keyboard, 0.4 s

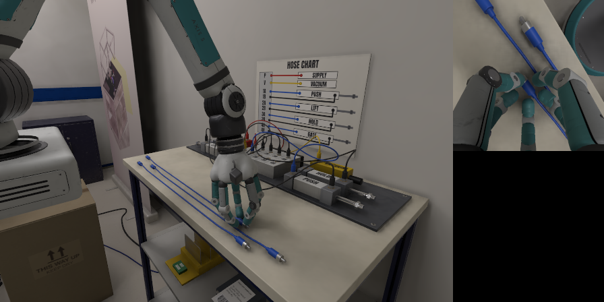R 28 304 471, 13 98 -16, -60 20 77, 28, tips 0 -22 146, 21 -7 147, 13 18 147, -13 18 147, -21 -7 147. Base. Camera 324, 0 30 95, 100 1 0

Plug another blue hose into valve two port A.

> d4 s4 x1 middle -1 -1 0 ring 1 -2 0 little 1 1 0
